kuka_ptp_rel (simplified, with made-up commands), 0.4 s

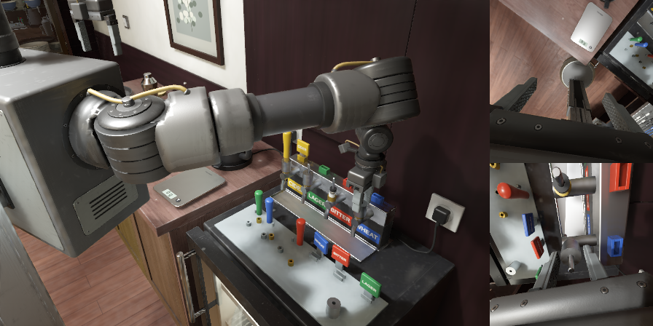R joints 97 49 -126 76 -61 12 -135, 549 -497 172, 0 0 -100, 96 -29 0, 40. L joints 170 15 -144 121 -33 54 -173, 384 186 560, 0 0 -100, 0 -100 0, 110. Torso joints 937. Base. Camera -229 -616 766, 72 45 -53, 50 -86 -4

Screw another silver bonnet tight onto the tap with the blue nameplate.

R: PTP_REL {A1 -0.12, A2 -0.13, A3 0.00, A4 -0.36, A5 0.06, A6 0.14, A7 0.05}
R: GRIP(31.1)
L: PTP_REL {A1 -0.10, A2 -0.09, A3 0.00, A4 -0.12, A5 0.01, A6 0.02, A7 -0.02}
